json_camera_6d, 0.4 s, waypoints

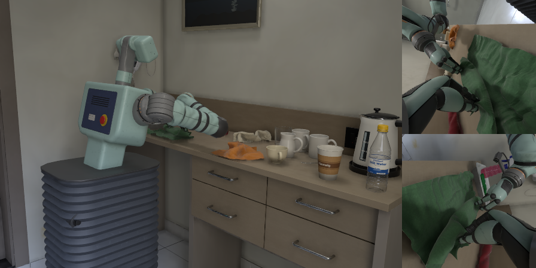R -83 -26 2015, 35 82 46, -61 -17 77, 0, tips 16 36 106, 17 47 106, 6 43 108. L -171 -46 2112, 29 80 53, -76 -15 64, 0, tips 13 -35 106, 23 -41 105, 2 -41 107. Base. Camera 1259, 2 -98 -20
{"right": {"position": [-0.083, -0.026, 2.015], "rotation": [-0.709, 0.552, -0.439, -0.611, -0.171, 0.773], "gripper": 0.000, "thumb": [0.016, 0.036, 0.106], "index": [0.017, 0.047, 0.106], "middle": [0.006, 0.043, 0.108]}, "left": {"position": [-0.171, -0.046, 2.112], "rotation": [-0.585, 0.583, -0.564, -0.758, -0.145, 0.636], "gripper": 0.000, "thumb": [0.013, -0.035, 0.106], "index": [0.023, -0.041, 0.105], "middle": [0.002, -0.041, 0.107]}, "base": [0.000, 0.000, 0.000]}

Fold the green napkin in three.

{"right": {"position": [-0.085, -0.026, 2.012], "rotation": [-0.710, 0.547, -0.442, -0.611, -0.168, 0.774], "gripper": 0.000, "thumb": [0.014, 0.057, 0.098], "index": [0.017, 0.034, 0.101], "middle": [0.004, 0.032, 0.102]}, "left": {"position": [-0.174, -0.047, 2.111], "rotation": [-0.587, 0.578, -0.567, -0.758, -0.146, 0.636], "gripper": 0.000, "thumb": [0.015, -0.056, 0.098], "index": [0.016, -0.030, 0.100], "middle": [0.004, -0.033, 0.103]}, "base": [0.000, 0.000, 0.000]}
